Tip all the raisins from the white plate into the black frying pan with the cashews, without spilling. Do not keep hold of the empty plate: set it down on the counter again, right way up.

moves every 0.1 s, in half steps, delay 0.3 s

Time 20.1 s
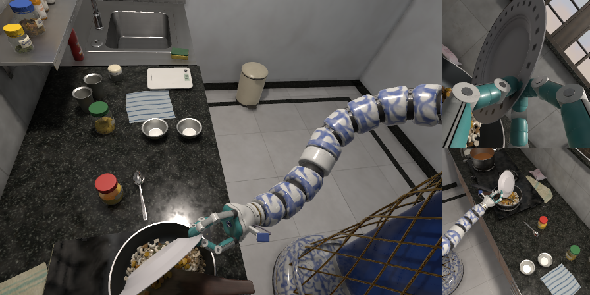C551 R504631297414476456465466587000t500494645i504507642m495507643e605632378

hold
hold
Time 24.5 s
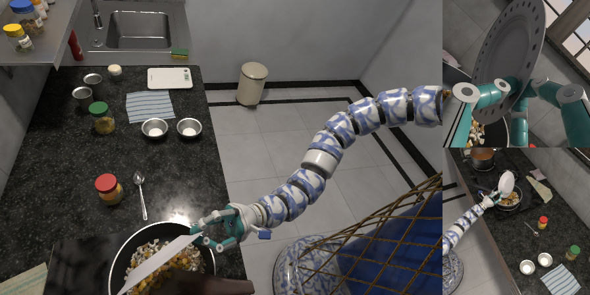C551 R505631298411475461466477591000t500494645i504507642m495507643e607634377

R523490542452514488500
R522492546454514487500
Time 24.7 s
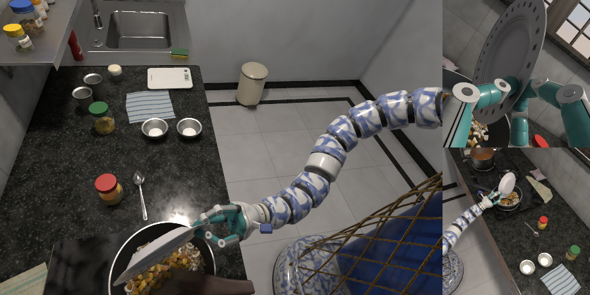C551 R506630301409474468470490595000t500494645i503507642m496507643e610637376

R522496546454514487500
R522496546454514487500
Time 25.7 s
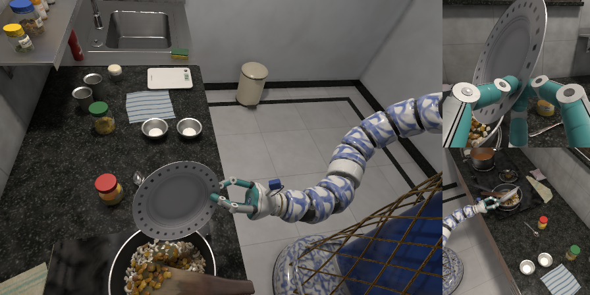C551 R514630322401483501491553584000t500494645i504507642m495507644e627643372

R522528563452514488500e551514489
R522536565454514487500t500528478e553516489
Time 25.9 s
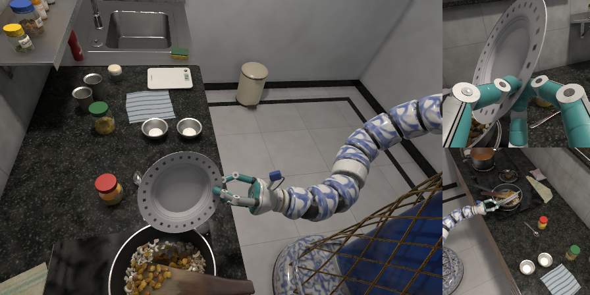C551 R516631327401487506497564577000t500494645i504507642m495507644e630644372

R523542567454514487500e555516488
R522550565454514487500e553514489
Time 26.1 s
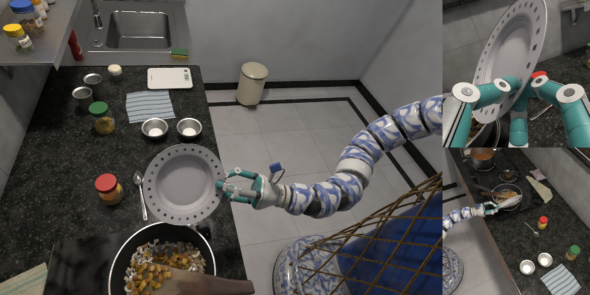C551 R518633332401492511502573568000t500494645i504507642m495507644e634645371

R520558565454514487500e552514487
R520568563454514487500e550514485
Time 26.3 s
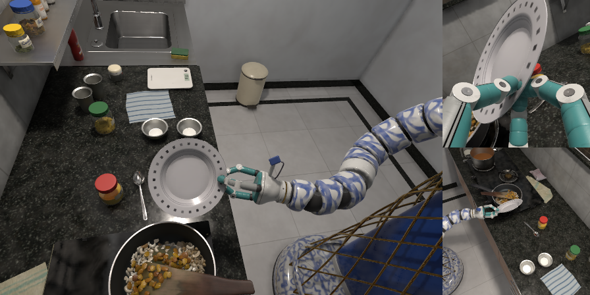C551 R519636337401498516507581558000t500494645i504507642m495507644e638646370

R520578563454514487500e550516483
R519594561454514487500e547518482
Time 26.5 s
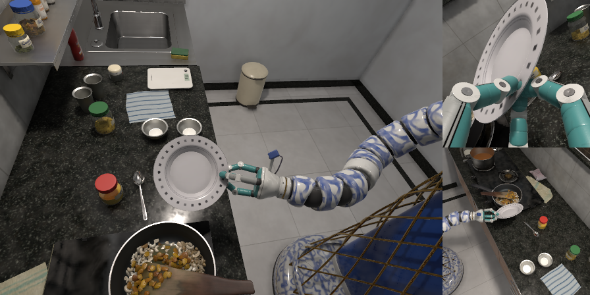C551 R521640343402504519513588547000t500494645i504507642m495507644e642647369

R518606555456512487500e542522479
R514620548458512486500e535526474
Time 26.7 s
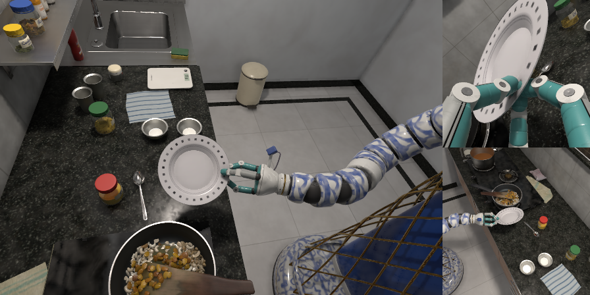C551 R523645348403510522517592535000t500494645i504507642m495507644e646648368

R513628540465510489500e529530471
R508636529474506491500e523534464
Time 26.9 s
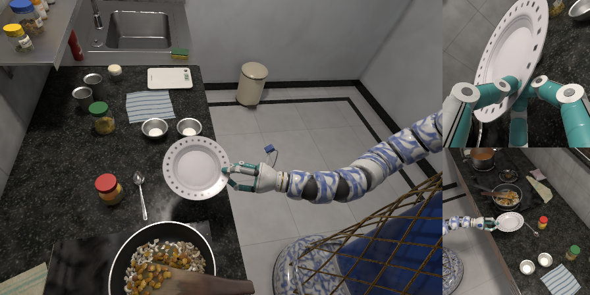C551 R524653353404516524522595522000t500494645i504507642m495507644e650649367

R507634521485504495500e517536457
R506614509489502496500e510532461
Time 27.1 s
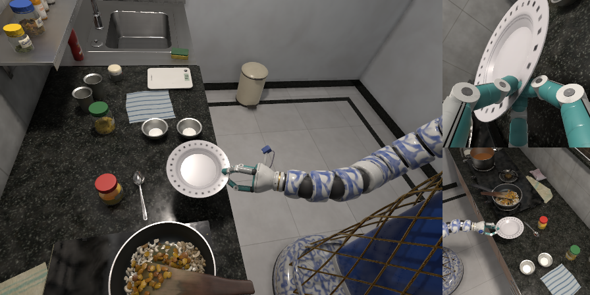C551 R525662357406522525526596510000t500494645i504507642m495507644e653651364

R504588501e505524468
R503562497494500499500e501518477
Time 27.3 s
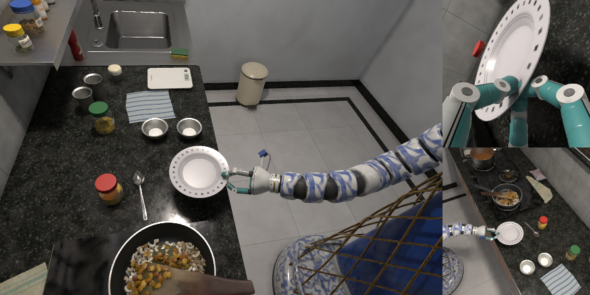C551 R526673360407527526528596501000t500494645i504507642m495507644e655654362

R501546496492498502500e500514482
R501530496
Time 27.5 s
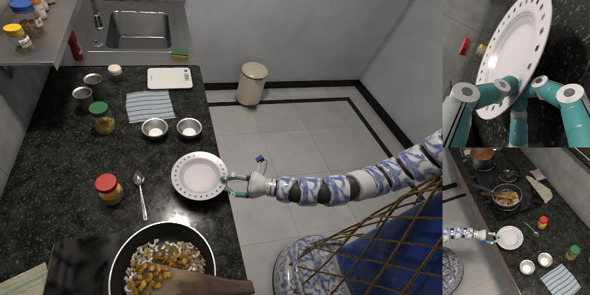C551 R526683362408528526528596498000t500494645i504507642m495507644e656657357

hold
hold
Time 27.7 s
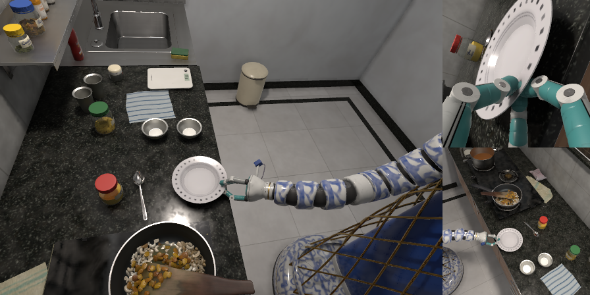C551 R526689362408529526529596496000t500494645i504507642m495507644e656659355

hold
hold
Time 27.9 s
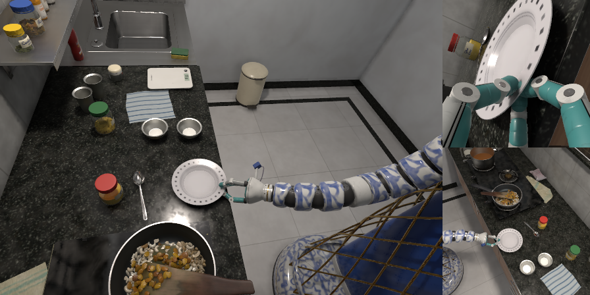C551 R526692362408529525528596494000t500494645i504507642m495507644e656660354

hold
hold
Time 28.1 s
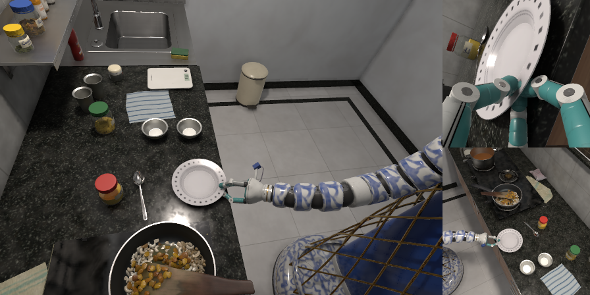C551 R526692362407529525528596494000t500494645i504506642m495506644e656660354

hold
Rm529480469
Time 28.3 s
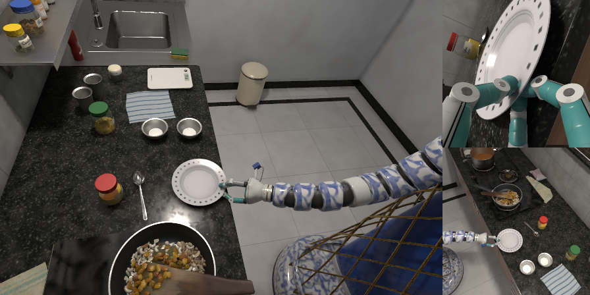C551 R526692362407529525528596494000t500494645i504506642m495506644e656660354

hold
R502502498500500498500t500525482i477483478m526482475
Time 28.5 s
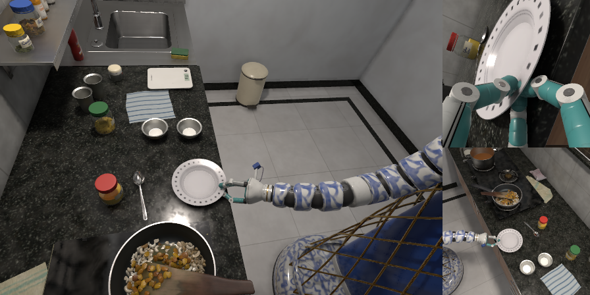C551 R526692362407529525528596494000t500494645i504506642m495506644e656660354

R502500500496500493500t500511494i489492493m512492492e498496498
R502496502495502485500t500499500i500500501m500500501e493488514
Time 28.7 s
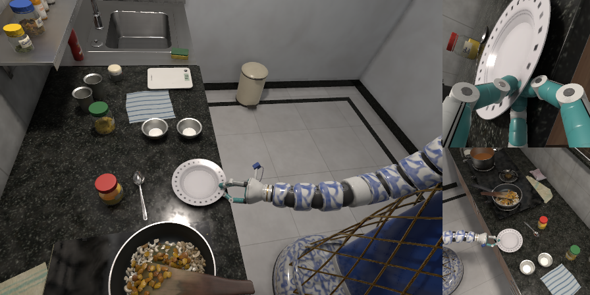C551 R526692362407529524528596494000t500494645i504506642m495506644e656660354

R502494502493502479500t500498500i502501500m497501500
R503494497492500473500t500496500i504502500m496502500
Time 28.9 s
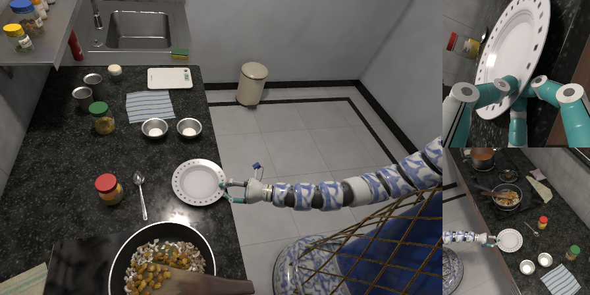C551 R526692362408529525528596494000t500494645i504506642m495506644e656660354

R508494490493498475500t500488500i510505501m491504500
R517498486496498480500t500485500i510503503m491503501
